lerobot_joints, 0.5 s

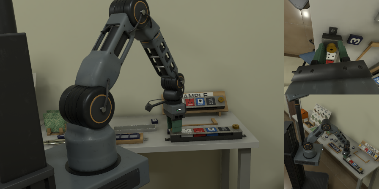R joints -8 33 112 0 35 34, 481 59 53, 0 0 -100, 44 90 0, 35. Torso joints 490. Base. Camera -324 -649 458, 65 72 -24, 73 -68 -6
{"j1.pos": -7.9, "j2.pos": 33.1, "j3.pos": 111.7, "j4.pos": 0.1, "j5.pos": 34.9, "j6.pos": 33.6, "grip.pos": 37, "t1.pos": 489.5, "forward.pos": 0.0, "left.pos": 0.0, "turn_left.pos": 0.0}

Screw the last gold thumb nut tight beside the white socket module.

{"j1.pos": -8.1, "j2.pos": 33.2, "j3.pos": 111.6, "j4.pos": -0.3, "j5.pos": 35.0, "j6.pos": -35.1, "grip.pos": 37, "t1.pos": 489.5, "forward.pos": 0.1, "left.pos": 0.0, "turn_left.pos": 0.0}
